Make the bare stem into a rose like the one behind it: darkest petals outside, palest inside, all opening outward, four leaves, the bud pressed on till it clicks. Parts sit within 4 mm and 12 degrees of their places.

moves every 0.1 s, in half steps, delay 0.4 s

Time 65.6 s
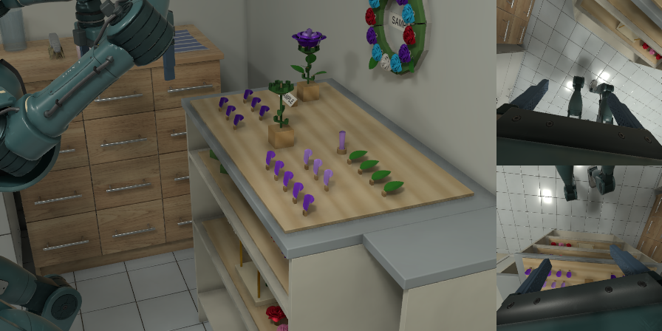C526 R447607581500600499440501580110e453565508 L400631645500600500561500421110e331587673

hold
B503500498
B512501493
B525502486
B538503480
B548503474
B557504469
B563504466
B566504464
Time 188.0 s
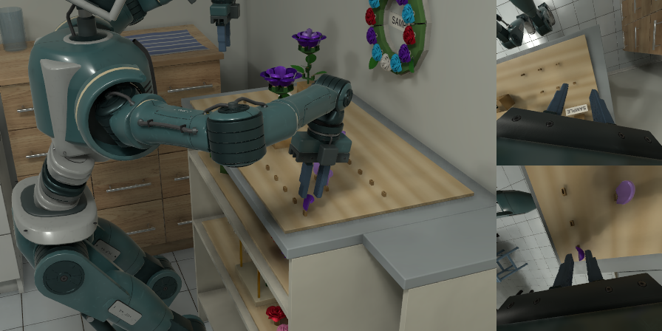C526 R525661541481598493593520532023e492600484 L477632703500600500518500598041e410605720

hold
hold
hold
hold
hold
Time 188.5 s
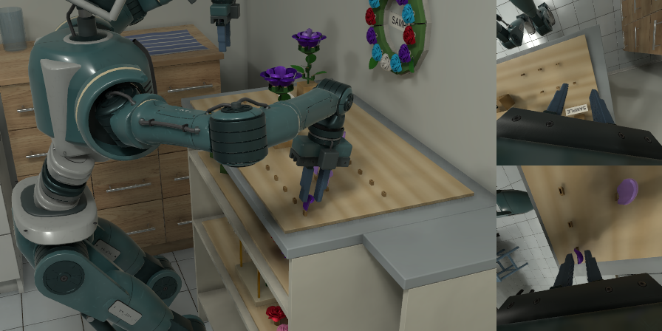C526 R525663541481598493593520532017e492600484 L477632703500600500518500598041e410605720

R500496500502500500497
R500490500
R500484500
R502478500e498486502
R502464500
R500450502
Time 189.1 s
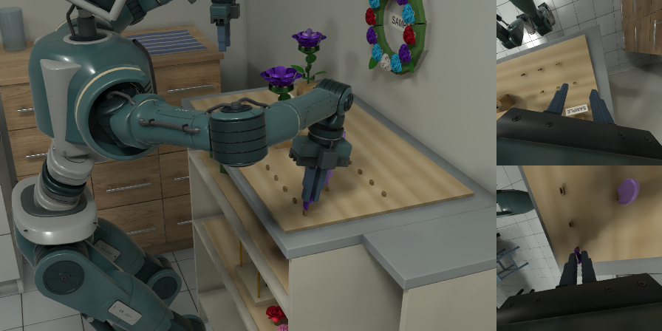C526 R525663541481598493592521532009e492600484 L477632704500600500518500598041e410605720

R497436508
R498426520
R496418546
R494414572498498500500
R493420592e531438571
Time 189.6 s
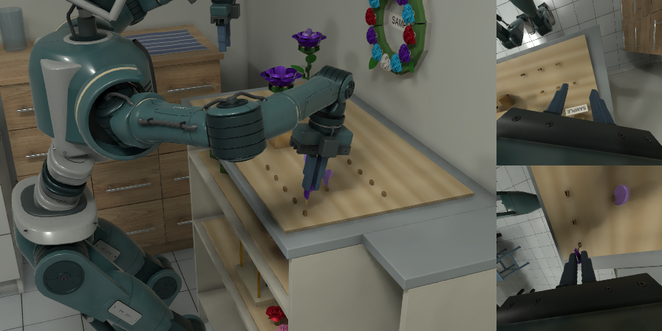C526 R525655541481598494593520532009e491597484 L477632704500600500518500598041e410605720

R494430600e530438581
R494438606500498500500e527446586
R494444608e525454592
R493448612e520458600
R493452614500498500500e514464603
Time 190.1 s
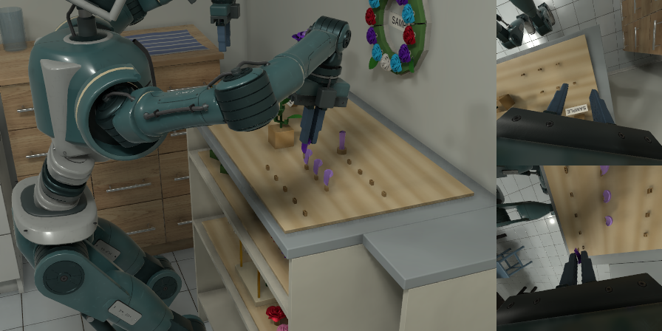C526 R524634555481598493592520533009e496586495 L477632704500600500518500598041e410605720

R493458616e510470609
R493462618
R493466620500498498500
R493472620
R493480620
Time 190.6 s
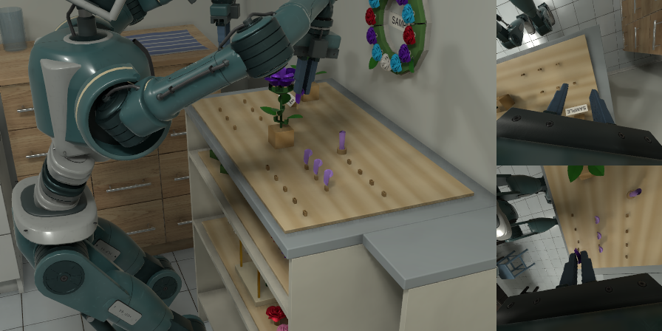C526 R523619584481598492592520534009e502574520 L477632703500600500518500598041e410605720

R493488614
R495506594
R497524564
R502536532502498500500
R503536510
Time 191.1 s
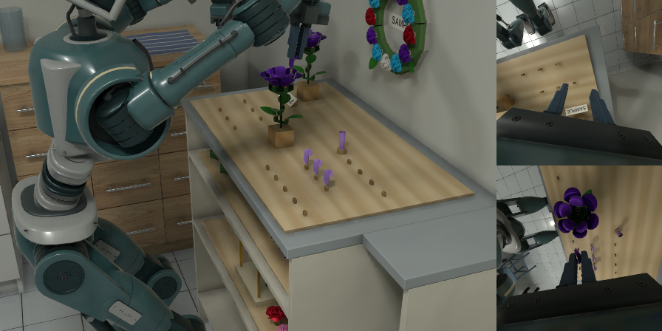C526 R522610615482598491592520535009e501571552 L477632704500600500518500598041e410605720

R502528500
R500514498e500496494
hold
hold
hold
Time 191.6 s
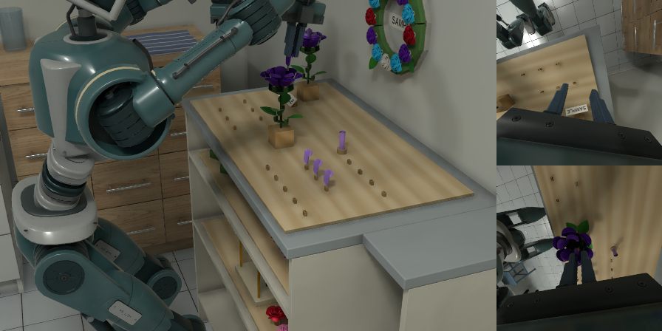C526 R521616630482598492591520536009e499576568 L478632703500600500518500598041e410605720

hold
R502512500500502500500
R504524498
R502526498502502500500
R500518500
R500512500
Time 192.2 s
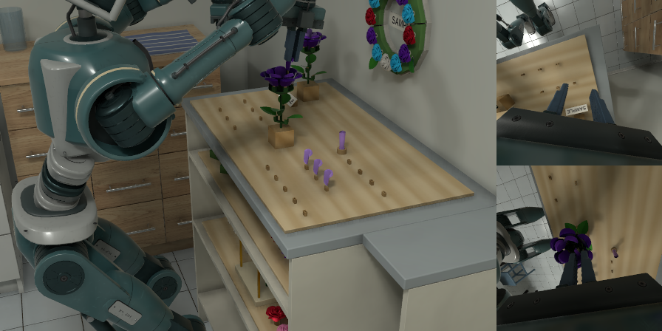C526 R521618630482598492591519536009e499576567 L477632704500600500518500598041e410605720

R500508500
hold
R500502500
hold
hold
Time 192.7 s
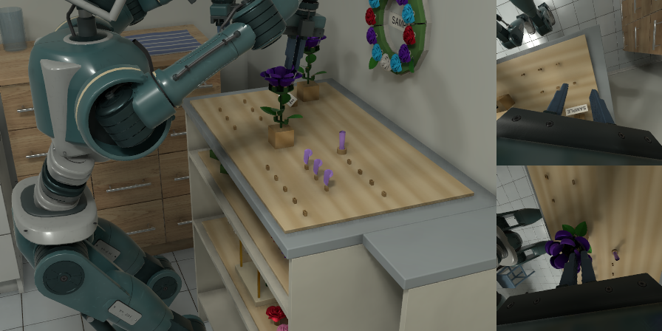C526 R521623630482598493592519535009e501577565 L477632703500600500518500598041e410605720

R500500500500500500508
hold
hold
hold
hold
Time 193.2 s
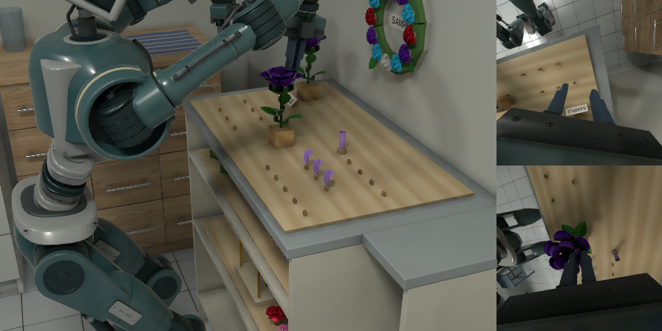C526 R521624629482598493592519535009e501577565 L477632704500600500518500598041e410605720

hold
R502484500500504500500
R504464500500512500500
R504438496500540496500
R503424486500568494506
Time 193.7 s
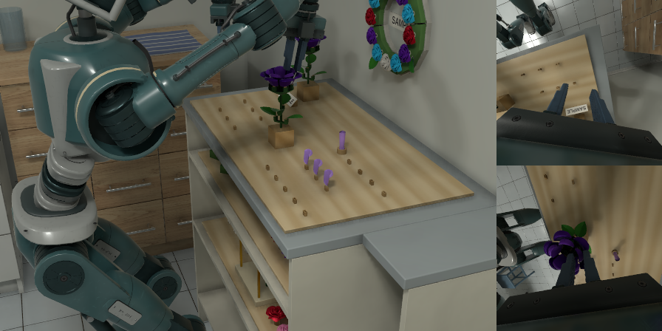C526 R521624629482598493592519535017e501577565 L477632704500600500518500598041e410605720

R509436463501588492500
R513464439500600494500
R515502429498604494500e496460399
R515532431496606494500e491466409
R513552439494606494500
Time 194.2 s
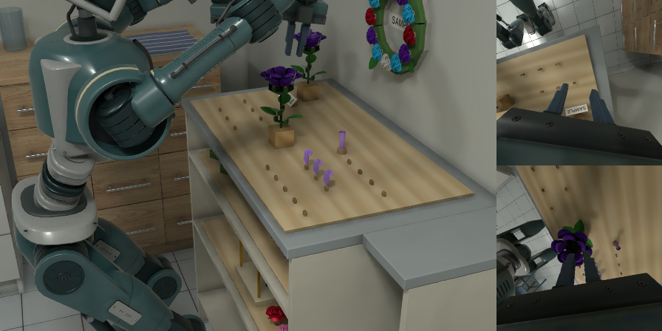C526 R522612628484599498598517509017e499573563 L477632704500600500518500598041e410605720

R512558447494606496500
R512562451492606497500
R511564455492604499500e500502468
R509566457492606499500e512516471
R507570458492606501500e520528473
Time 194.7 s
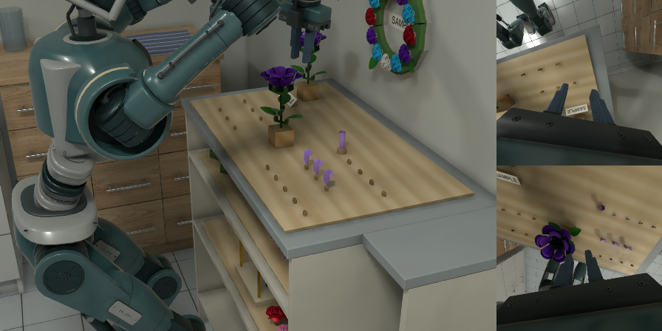C526 R526614612494600507567509426023e497563540 L477632703501600500518500598041e410605720

R507574460492606503500e526536478
R507580464492606505500e530542480
R504586470494604506500e529544486
R502588476494598506500e529548488
R501578484496578506500
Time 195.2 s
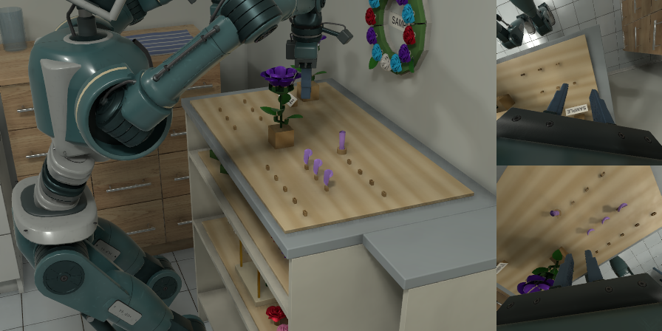C526 R528631600500600502478502402023e498565531 L477632703500600500518500598041e410605720

R501560492498556506500
R500534498500530502500
R500514500500512500500
R500502500500504500500
hold
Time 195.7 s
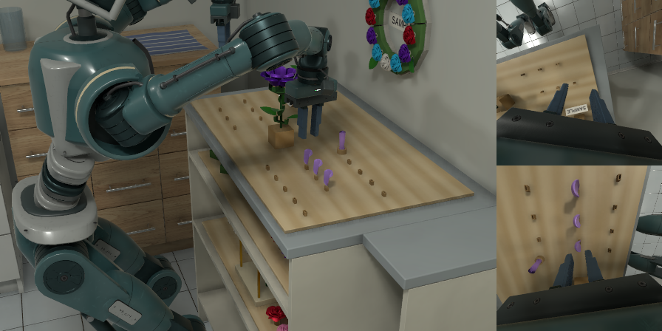C526 R529653593495600497411494454023e505576527 L478632703500600500518500598041e410605720

hold
R500514500
R502526500498500502500
R502522500
R502512500
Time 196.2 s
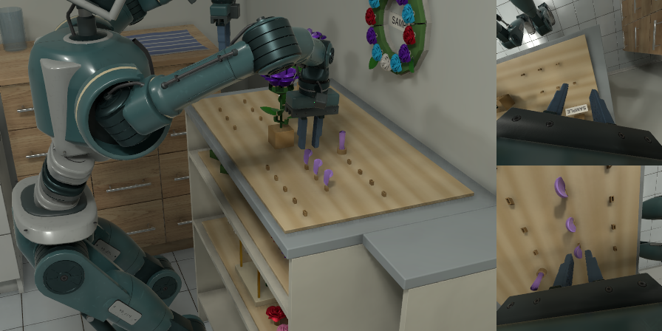C526 R529658592494600498406493468023e506578528 L477632704500600500518500598041e410605720

hold
hold
R500500500500500500485
hold
hold
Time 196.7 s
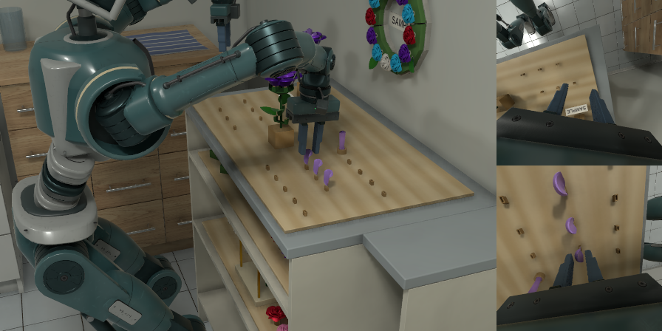C526 R529661592493600497406492468023e507579529 L477632704500600500518500598041e410605720

hold
hold
hold
R502494500
R502488500
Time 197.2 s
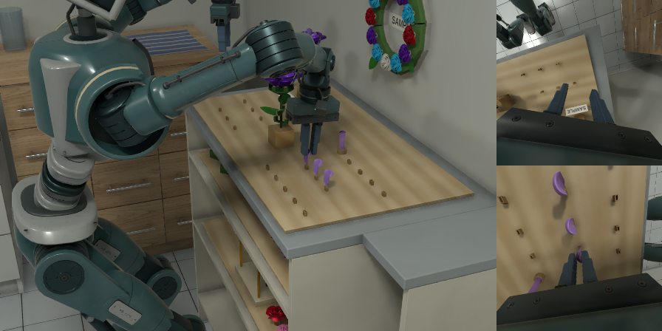C526 R529662592493600497406492468011e507579529 L477632703500600500518500598041e410605720

R502482502
R500478502
R500466500
R498454500500498500500
R498438502500490500500
R498426504500480500500
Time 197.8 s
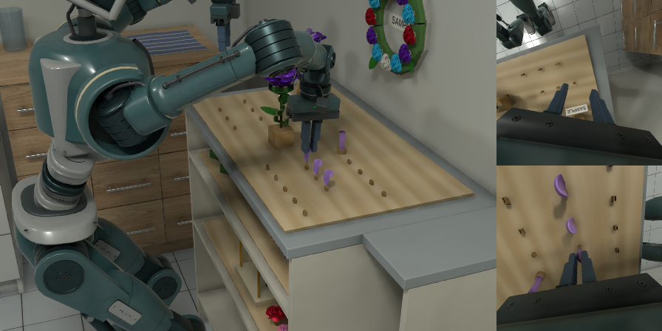C526 R529660592493600497406492468009e507579529 L477632703500600500518500598041e410605720

R495408512500462500500
R490396521500446500500
R485392537500436500500
R480394549500432500500
R475402560500428500500
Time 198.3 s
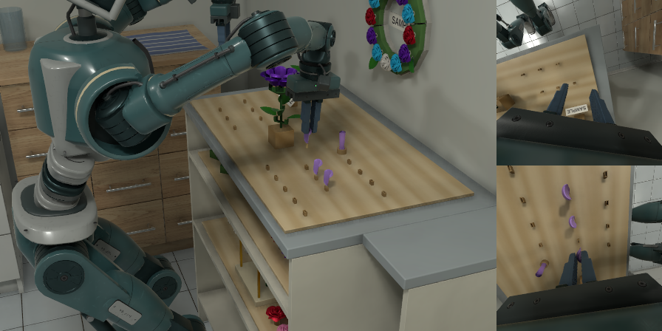C526 R529646593493600496408492461009e504574527 L477632704500600500518500598041e410605720

R471410570500426500500
R468422582500426500500e477480587
R467438590500428500500
R462464597500434500500
R463492595500442500500
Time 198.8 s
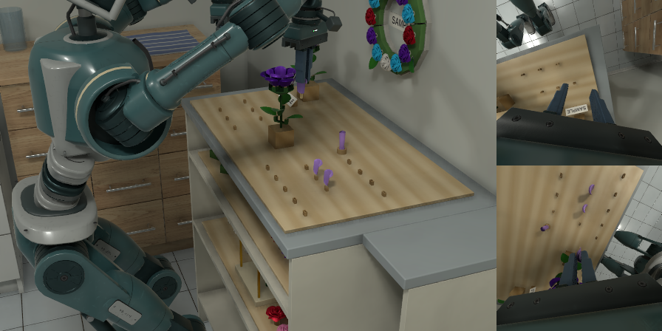C526 R525618603496600494443492418009e501567537 L477632703500600500518500598041e410605720

R475526568500456500500
R489548535500470500500
R497552510502484500500
R500542502
R500526500
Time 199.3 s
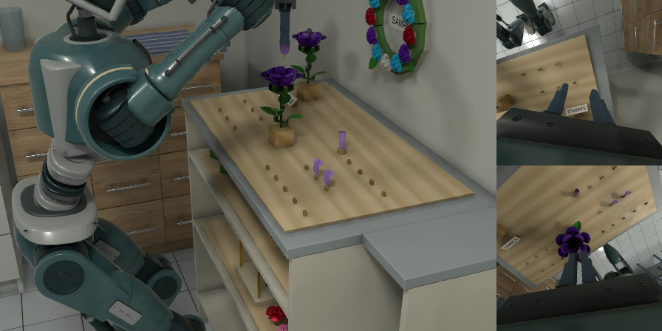C526 R516605627499600492502492400009e495566561 L477632704500600500518500598041e410605720

R500514500
hold
hold
hold
R500512498504500500500
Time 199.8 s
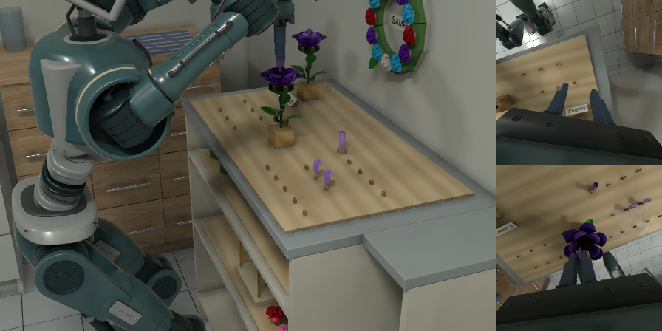C526 R514616631501600493516493402009e497570563 L477632703500600500518500598041e410605720

R500524496508500501500
R502528496
R502522498
R500516500
R500508500
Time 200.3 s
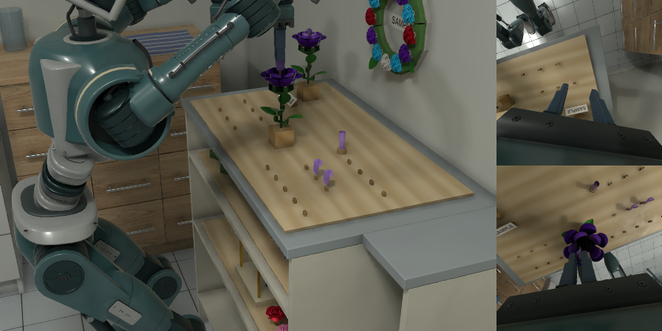C526 R514619631500600495516495401009e499571560 L477632704500600500518500598041e410605720

hold
R500500500
hold
hold
R500500500500500500508
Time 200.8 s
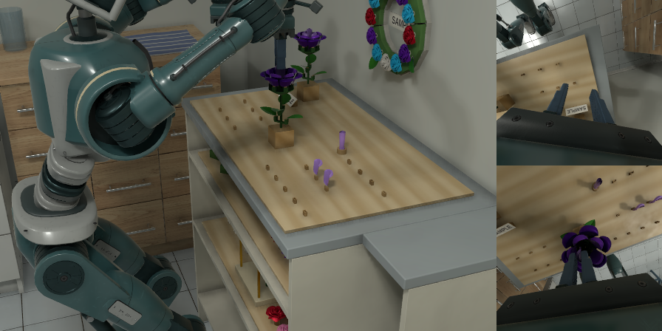C526 R515622630500600496516496401009e500572559 L477632704500600500518500598041e410605720

hold
hold
hold
hold
hold
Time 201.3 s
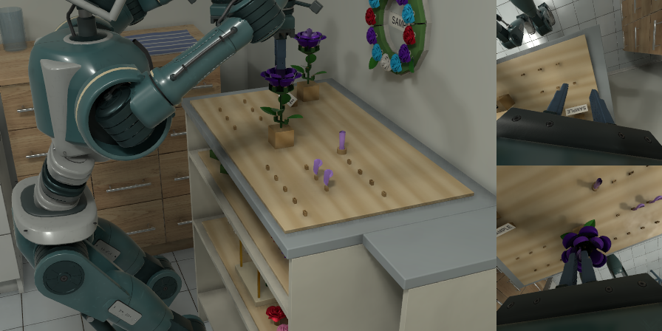C526 R515622630500600496516496401009e500572559 L477632704500600500518500598041e410605720

hold
hold
R500482500
R500464496
R508450475
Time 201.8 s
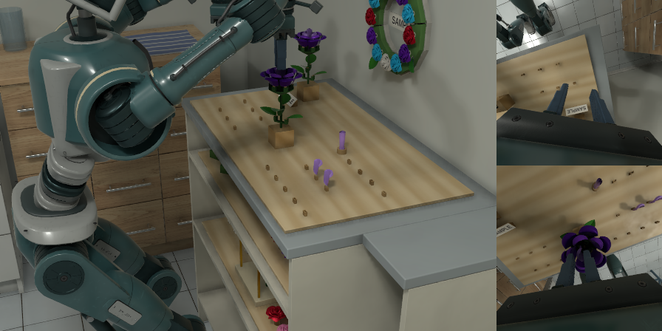C526 R515622631500600496516496401017e500572559 L477632704500600500518500598041e410605720

R520452447500500500505
R532482420502490500500
R540522403502474500500e524508402
R542552399502444500500
R537564405504418502500
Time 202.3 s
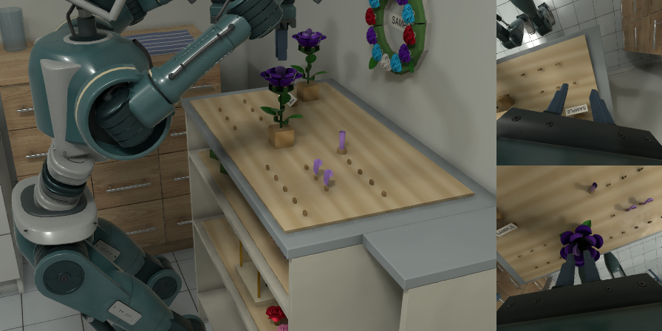C526 R516614625500600496516496401020e499569555 L477632704500600500518500598041e410605720

R535572412504402502500
R532574418504394502500
R528578424504392504500e512558427
R525582430502392504500
R525590436500394504500
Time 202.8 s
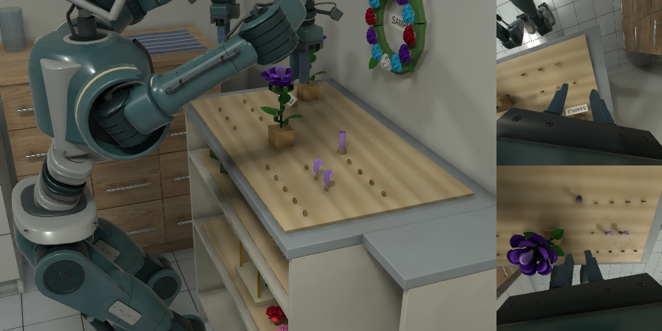C526 R525624603500600499558499418022e505574534 L477632704501600500518500598041e410605720

R523594442500402504500
R515582459500424504500
R508562479500450502500
R503536492498474502500
R502516496498490500500
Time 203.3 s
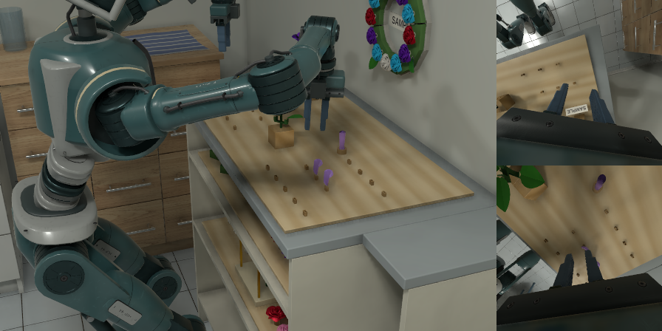C526 R532646584495600500600505501022e508591515 L477632703500600500518500598041e410605720

R500504500500498500500
hold
hold
hold
R500512500
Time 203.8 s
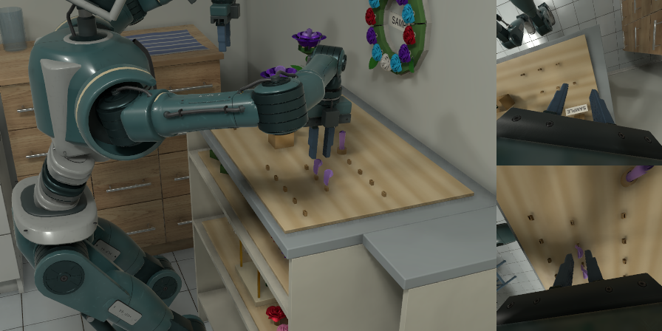C526 R534658579494600497594507533022e509599511 L477632704500600500518500598041e410605720

R500524500498500502500
R500524500
R502512500
R500504500
hold
R500500500500500500485
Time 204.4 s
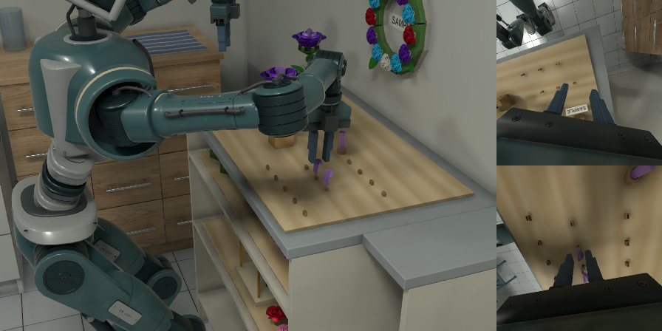C526 R533661579493600497594508532022e509600511 L477632703500600500518500598041e410605720

hold
hold
hold
hold
hold
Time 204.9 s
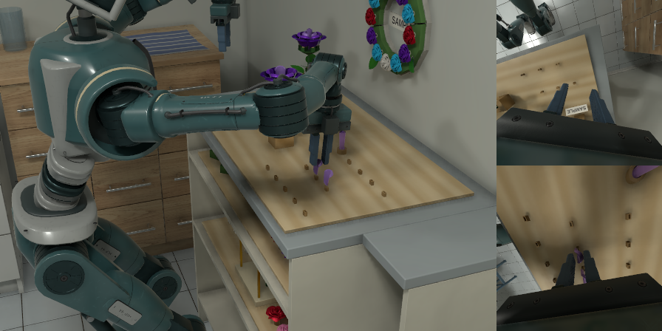C526 R534662579493600497594508532013e510600512 L477632704500600500518500598041e410605720

R500496500
R500490500
R500482500
R500478500e498486502
R500466500e496478502
R500452502
